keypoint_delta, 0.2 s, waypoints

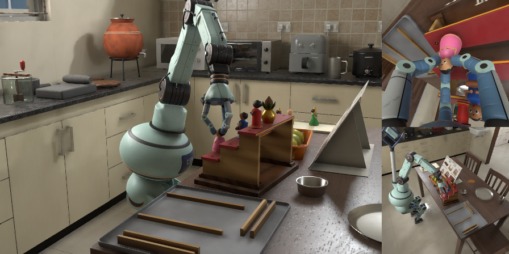R 88 347 1384, -1 91 -41, 100 3 3, 21, tips 0 -17 146, 16 10 146, -17 10 147. Base. Camera 1261, 0 24 97, 100 1 0

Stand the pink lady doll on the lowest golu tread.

R498502502521501500491499500t500507497i490495495m511493495 B500500500
